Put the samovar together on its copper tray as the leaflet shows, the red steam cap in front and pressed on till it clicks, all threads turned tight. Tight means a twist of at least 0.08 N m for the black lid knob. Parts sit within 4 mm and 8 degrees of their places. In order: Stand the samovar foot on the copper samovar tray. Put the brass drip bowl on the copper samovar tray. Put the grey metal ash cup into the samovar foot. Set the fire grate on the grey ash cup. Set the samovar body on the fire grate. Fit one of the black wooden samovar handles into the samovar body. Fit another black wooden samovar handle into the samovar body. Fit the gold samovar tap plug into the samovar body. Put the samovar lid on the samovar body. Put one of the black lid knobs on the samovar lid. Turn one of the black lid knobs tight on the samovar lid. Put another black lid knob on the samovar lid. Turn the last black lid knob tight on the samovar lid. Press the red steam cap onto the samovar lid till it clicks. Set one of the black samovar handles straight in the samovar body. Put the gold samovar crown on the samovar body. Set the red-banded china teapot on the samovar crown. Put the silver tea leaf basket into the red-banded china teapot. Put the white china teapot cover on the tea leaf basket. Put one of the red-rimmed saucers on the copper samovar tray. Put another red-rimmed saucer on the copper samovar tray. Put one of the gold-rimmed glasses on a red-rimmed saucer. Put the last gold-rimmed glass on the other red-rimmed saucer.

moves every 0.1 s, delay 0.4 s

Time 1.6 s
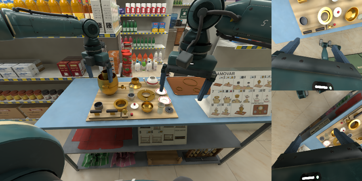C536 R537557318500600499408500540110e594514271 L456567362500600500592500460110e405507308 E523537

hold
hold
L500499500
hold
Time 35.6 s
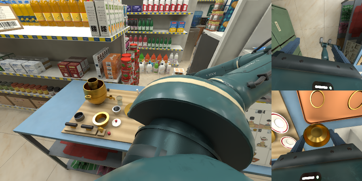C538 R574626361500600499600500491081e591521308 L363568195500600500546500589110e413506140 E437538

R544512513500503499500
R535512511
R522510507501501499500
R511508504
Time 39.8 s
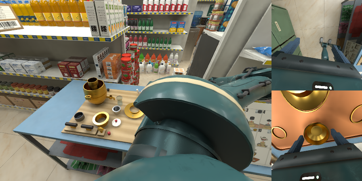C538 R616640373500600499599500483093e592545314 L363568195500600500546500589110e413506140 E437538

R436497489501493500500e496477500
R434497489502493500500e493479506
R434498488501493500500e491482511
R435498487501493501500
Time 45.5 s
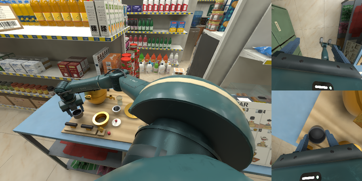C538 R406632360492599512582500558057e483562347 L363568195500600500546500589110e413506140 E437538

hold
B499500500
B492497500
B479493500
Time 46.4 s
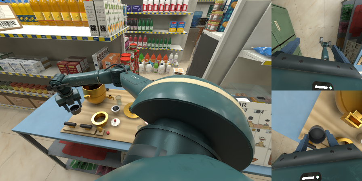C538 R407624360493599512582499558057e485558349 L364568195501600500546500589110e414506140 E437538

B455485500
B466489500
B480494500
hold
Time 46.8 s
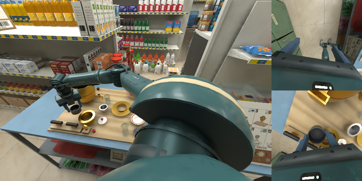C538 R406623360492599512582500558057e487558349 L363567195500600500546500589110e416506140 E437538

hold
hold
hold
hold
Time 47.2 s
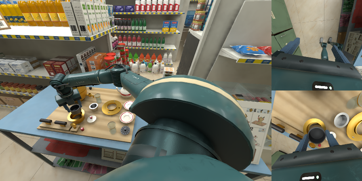C538 R406623360492599512582500558057e484558349 L363567195500600500546500589110e412506140 E437538

hold
hold
hold
hold
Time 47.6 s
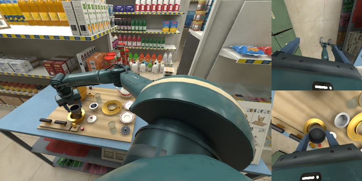C538 R406623360492599512582500558057e485558349 L363568195500600500546500589110e413506140 E437538

R506499502500501500500
R514499505500502500500
R528499510500504500500
R540499513500505500500
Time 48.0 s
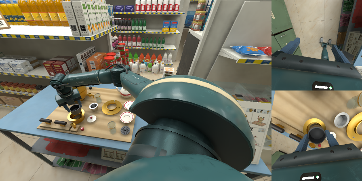C538 R406623360492599512582500558057e485558349 L363568195500600500546500589110e413506140 E437538

R551498517500506500500
R557498519499507500500
R561498520499508499500
R561498519500508499500
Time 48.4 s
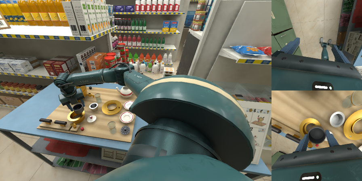C538 R412623362492599512583500556057e491558352 L363568195500600500546500589110e413506140 E437538

R560498519500508499500
R560498519500508500500
R560498519500508500500
R560498519500508499500
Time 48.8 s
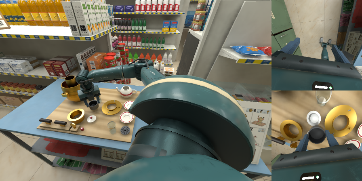C538 R432622368493599512588500548057e513555358 L363568195500600500546500589110e413506140 E437538

R561498520499508499500
R559498519499507500500
R560498519500507500500
R561498519500508499500
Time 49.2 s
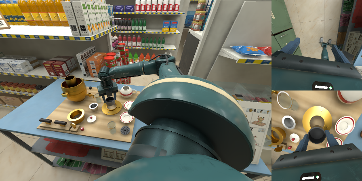C538 R461621377495599513593500536057e536550358 L363568195500600500546500589110e413506140 E437538

R560498519500508499500
R560498520500508500500e531487480
R561497520500508500500e529489479
R560497519500508500500
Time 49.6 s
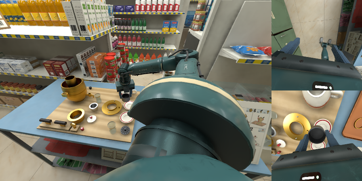C538 R487620385497599513597500526057e555543352 L363568195500600500546500589110e413506140 E437538

R561498519500508499500
R560498519500508499500
R560498519500508500500
R560498520500507500500e511499489
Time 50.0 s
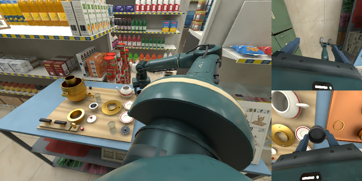C538 R512619393498599513599500514057e568537344 L363567195500600500546500589110e413506140 E437538

R561498520500508500500e509504492
R560499519500508500500
R559500518500508499500
R553501517500507499500
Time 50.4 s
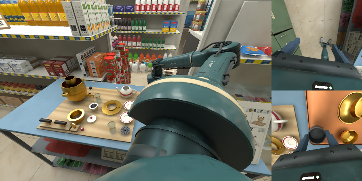C538 R534619400500599513600499504057e575533337 L363568195500600500546500589110e413506140 E437538

R545503514500506499500
R536504511500505500500
R523506508
R512506505501502499500
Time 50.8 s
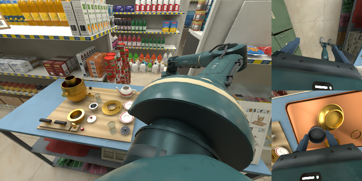C538 R560618408501599513600500492057e578534334 L363568195500600500546500589110e413506140 E437538

R504504502501501499500
hold
hold
hold
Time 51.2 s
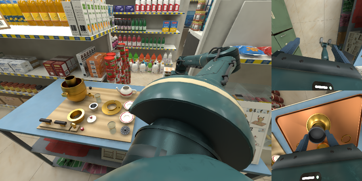C538 R578620414502599513599500484057e576538337 L363568195500600500546500589110e413506140 E437538

hold
R501500500
R501502500500500501500
R500504499
R500505499
R500505499
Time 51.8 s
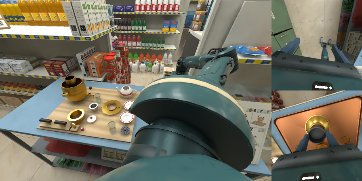C538 R580621414503599514599499483057e575538337 L363568195500600500546500589110e413506140 E437538

R500505500
R500505500
R500506500
R500506500
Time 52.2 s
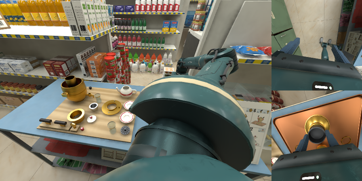C538 R580622414502599513599500483057e575539338 L363568195500600500546500589110e413506140 E437538

R500505500
R500505500
R500505500
R500506500
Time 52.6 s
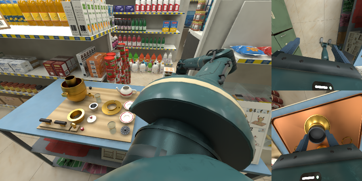C538 R580625414502599513599500483057e575539338 L363568195500600500546500589110e413506140 E437538

R500506500
R500505500e500505501
R500504500
R500503500
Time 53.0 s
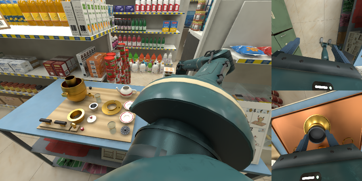C538 R580627414502599514599500483057e574540339 L363568195500600500546500589110e413506140 E437538

R500503500
hold
R500500500
hold
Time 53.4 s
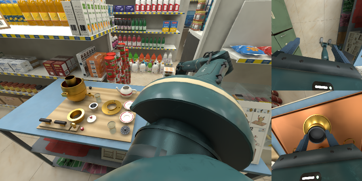C538 R580629414502599513599500483057e574541339 L363567195500600500546500589110e413506140 E437538

hold
hold
hold
hold
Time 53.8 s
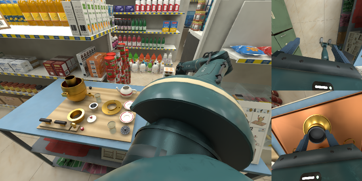C538 R580629414502599514599500483057e574541340 L363567195500600500546500589110e413506140 E437538

R499500500500499500510
hold
hold
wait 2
R501497500
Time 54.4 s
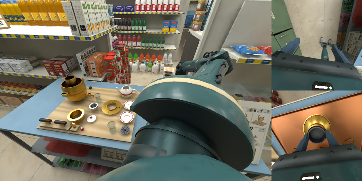C538 R580629414502599513599500483058e574541339 L363567195500600500546500589110e413506140 E437538

R501494501
R500489500
R496487496499500500463
R483487485
R469489475501500500500
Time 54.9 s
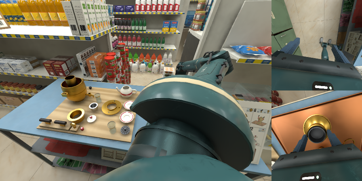C538 R580628414502599514599500484067e574541339 L363567195500600500546500589110e413506140 E437538

R458492466
R453496461e512481482
R450499459
R450499459
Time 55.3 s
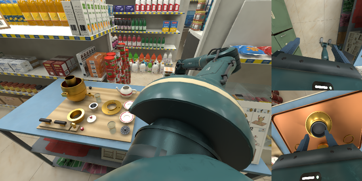C538 R575623410502599513599500484049e576538337 L363567195500600500546500589110e413506140 E437538

R451500459500500500500e501488495
R451500459e499493499
R450501459e497496503
R451501459500500501500e494500507
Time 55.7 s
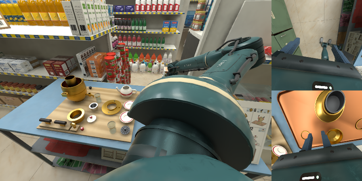C538 R555621394502599514599500484030e581529329 L363567195500600500546500589110e413506140 E437538

R451501459e492504511
R449500461501500500500e489510517
R447500466
R444501469
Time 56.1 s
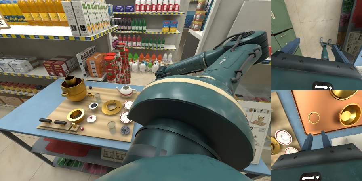C538 R535622377503599515599500484030e581525329 L363567195500600500546500589110e413506140 E437538

R444501472500501501500
R446501470
R454502462
R465504458500500500500
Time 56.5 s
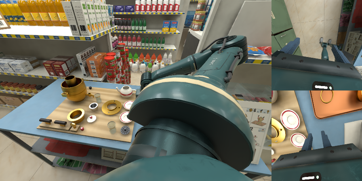C538 R516622363503599516599500484030e576529336 L363567195500600500546500589110e413506140 E437538

R475505461
R483506470
R489507482
R493506490500500500500
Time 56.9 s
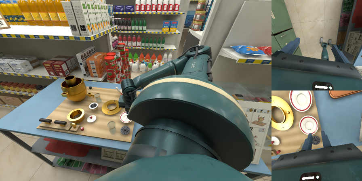C538 R492622347503599516599500484030e561539349 L363567195500600500546500589110e413506140 E437538

R497504497
hold
R500500500
hold
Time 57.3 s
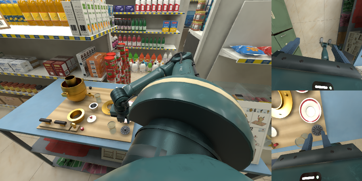C538 R485625336503599516599500484030e550547354 L363567195500600500546500589110e413506140 E437538

hold
R500504500
R501509499
R501513499
R500515500
R500516501
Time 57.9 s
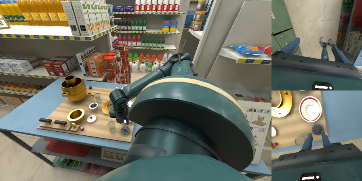C538 R485625336503599516599500484030e549548355 L363567195500600500546500589110e413506140 E437538

R500516501
R500517500
R500517500
R500516500
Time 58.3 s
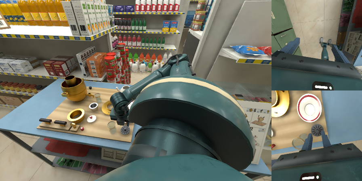C538 R485630335503599516599500484030e547550355 L363567195500600500546500589110e413506140 E437538

R500516500
R500512500
R500507499500500500479
hold
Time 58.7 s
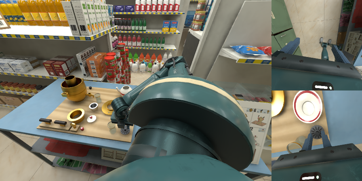C538 R485637336503599517599500484030e545552355 L363567195500600500546500589110e413506140 E437538

hold
R500500501
hold
hold
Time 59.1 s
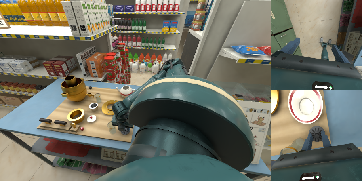C538 R485643335503599516599500484027e544555356 L363567195500600500546500589110e413506140 E437538

R500499500500500500495
R500494500
R500487501
R499475504
R498464510
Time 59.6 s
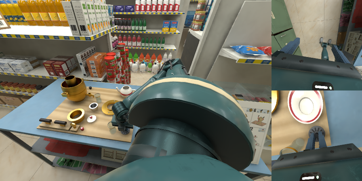C538 R485643335503599516599500484013e543555356 L363567195500600500546500589110e413506140 E437538

R500456524
R506455536
R520462541
R535470540e543474476
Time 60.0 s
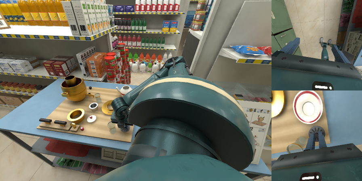C538 R485635337503599516599500484013e546552355 L363567195500600500546500589110e413506140 E437538

R548480535e546474468
R555488530e544474463
R560496525e538474461
R561500523501500499500e533477461
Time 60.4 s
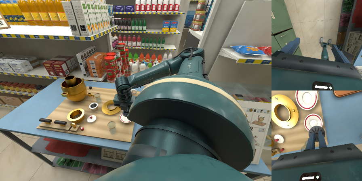C538 R490618351503599516599500484013e557542351 L363567195500600500546500589110e413506140 E437538

R558502528e525484467
R554502534
R552502539
R551502541
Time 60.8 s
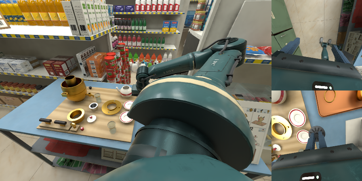C538 R510614362502599516599500483013e576530336 L363567195500600500546500589110e413506140 E437538

R550502542e504505496
R550502541
R550502542
R550503542500500499500
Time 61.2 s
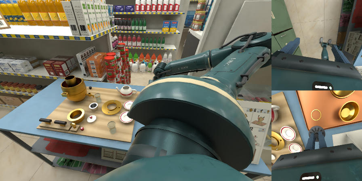C538 R536615378503599517599500483013e583525325 L363567195500600500546500589110e413506140 E437538

R547504540e494518514
R545505538e493521514
R537506531
R529507525500500500500
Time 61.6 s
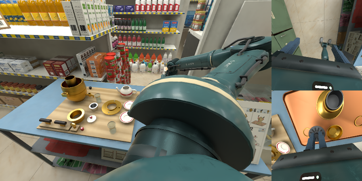C538 R558616396503599517599500483013e584527325 L363567195500600500546500589110e413506140 E437538

R519507517
R510507509
hold
R500501501
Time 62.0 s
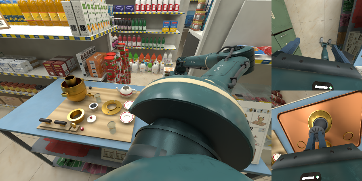C538 R576618410503599517599500483013e581535331 L363567195500600500546500589110e413506140 E437538

hold
hold
hold
R500501500
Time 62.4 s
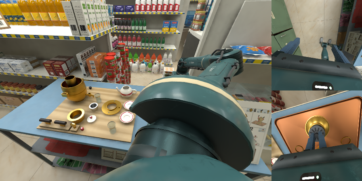C538 R580621414503599517599500483013e578538335 L363567195500600500546500589110e413506140 E437538

R500503500
R499504500
R499504500
R499505500
R500505500501500500500
R500505500
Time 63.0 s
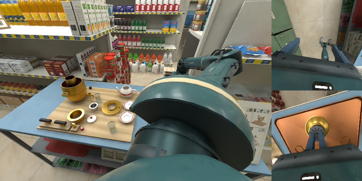C538 R580621414503599517599500483013e578539335 L363567195500600500546500589110e413506140 E437538

R500504499
R500503500
R500503500
R500502500
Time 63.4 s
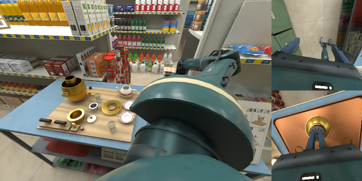C538 R579624414503598517599500483013e577539336 L363567195500600500546500589110e413506140 E437538

R500502500
R500502500
R500500500
hold
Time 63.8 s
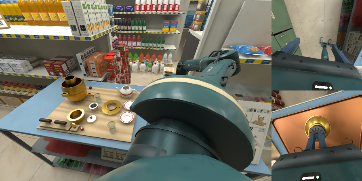C538 R580625414503598518599500483013e577540336 L363567195500600500546500589110e413506140 E437538

hold
hold
hold
hold
R500500500500500500510
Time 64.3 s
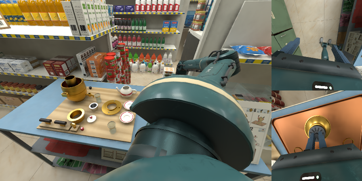C538 R580625414503598518599500483013e577540336 L363567195500600500546500589110e413506140 E437538

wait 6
R500498500
R500495501
R500490501
R500486500
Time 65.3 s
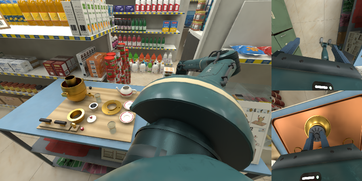C538 R580625414503598518599500483023e577540336 L363567195500600500546500589110e413506140 E437538

R500481499
R500477500
R500482500
R500492500
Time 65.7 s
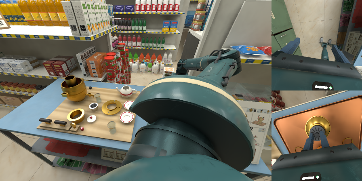C538 R579622414503598518599500483023e577539336 L363567195500600500546500589110e413506140 E437538

hold
hold
hold
B505502500
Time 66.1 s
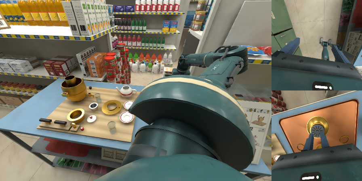C538 R579615414503598518599500483023e579536334 L363567195500600500546500589110e413506140 E437538

B517506500
B532511500
B545515500
B552517500
B555518501
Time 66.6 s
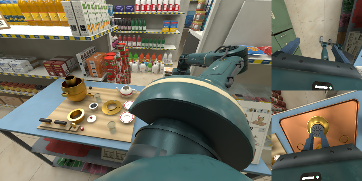C538 R579615414503598518599500483023e578536334 L363567195500600500546500589110e413506140 E437538

B552518501
B545515500
B533511500
B518506500
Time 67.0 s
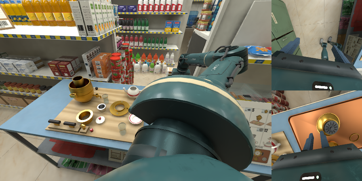C538 R579615414503598518599500483023e579536334 L363567195500600500546500589110e413506140 E437538

hold
hold
hold
hold
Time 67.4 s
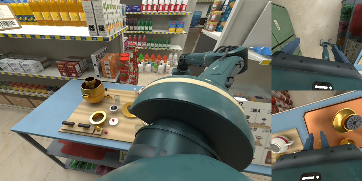C538 R580614414503598518599500483023e580536334 L364568195501600500546500589110e414506140 E437538

hold
hold
hold
R493499500500499500540
